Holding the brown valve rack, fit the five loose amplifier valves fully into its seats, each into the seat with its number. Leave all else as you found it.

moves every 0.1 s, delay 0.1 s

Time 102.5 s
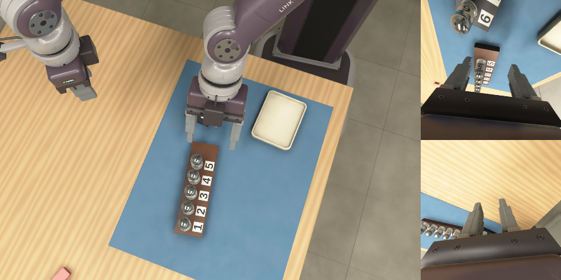C574 R444660321500600499471501596031e487562359 L502671301490590458598502480070e560579348

L543462511e524446506
L541465510e524452507
L532473508e519466505
L522483506
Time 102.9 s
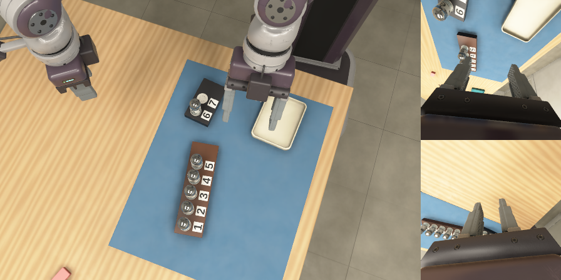C574 R444660321500600499471501596031e487561359 L518657305490590458598502480070e570558351

L512491503
hold
hold
hold
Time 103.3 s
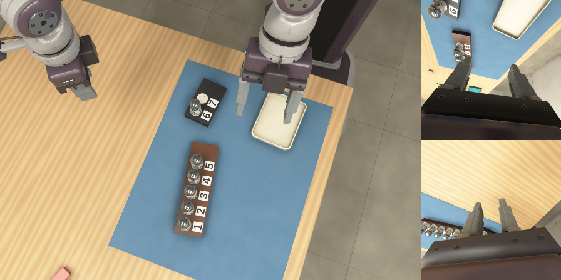C574 R444660321500600499471501596031e487561359 L521655305491591459598501481070e572556352

hold
hold
hold
hold
